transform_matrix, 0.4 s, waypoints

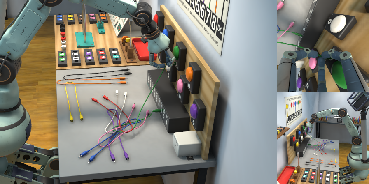R 631 -73 235, 48 1 -88, 88 1 48, 10, tips 0 -23 133, 8 0 136, -8 0 136. Base. Camera 202 -1495 988, 18 84 -52, 98 -19 4
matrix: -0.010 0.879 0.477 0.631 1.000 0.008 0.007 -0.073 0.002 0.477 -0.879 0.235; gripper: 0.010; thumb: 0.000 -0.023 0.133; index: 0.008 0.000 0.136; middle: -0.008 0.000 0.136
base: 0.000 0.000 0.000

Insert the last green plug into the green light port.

matrix: -0.010 0.878 0.479 0.630 1.000 0.008 0.007 -0.073 0.002 0.479 -0.878 0.236; gripper: 0.033; thumb: 0.000 -0.022 0.132; index: 0.024 0.014 0.130; middle: -0.024 0.014 0.130
